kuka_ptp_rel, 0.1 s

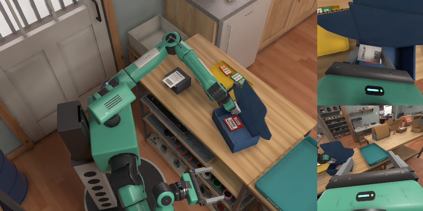R joints 27 65 37 144 -109 89 34, 416 -402 1204, 98 8 -18, 8 -100 1, 110. L joints 110 25 -102 98 -107 77 82, 681 67 987, 56 5 -83, 9 -100 1, 67. Torso joints 510. Base. Camera 171 -843 2404, 7 58 -81, 98 -19 -5

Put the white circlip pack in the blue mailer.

R: PTP_REL {A1 0.03, A2 0.04, A3 -0.03, A4 0.02, A5 0.01, A6 -0.01, A7 0.05}
L: PTP_REL {A1 -0.31, A2 -2.10, A3 0.19, A4 -2.60, A5 0.71, A6 1.14, A7 1.31}
L: GRIP(56.6)
